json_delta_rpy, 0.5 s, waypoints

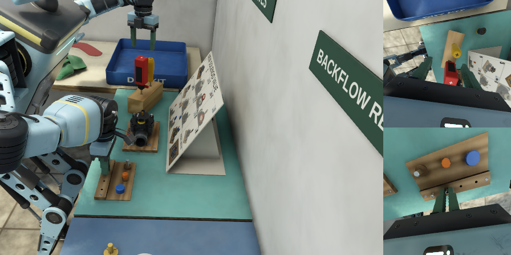R 350 -271 30, 0 0 -100, -2 -100 0, 8. L 389 234 250, 0 0 -100, 95 -32 0, 69. Base. Camera 580 -1047 703, 2 84 -54, 100 3 8

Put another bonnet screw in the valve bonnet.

{"right": {"position": {"x": 4.9, "y": 9.5, "z": 28.8}, "grip": 0.06}, "left": {"position": {"x": 0.2, "y": -0.2, "z": -0.3}, "rotation": {"roll": 0.3, "pitch": 0.2, "yaw": -0.2}}, "base": {"forward": -0.1, "left": -0.1, "turn_left": 0.0}}
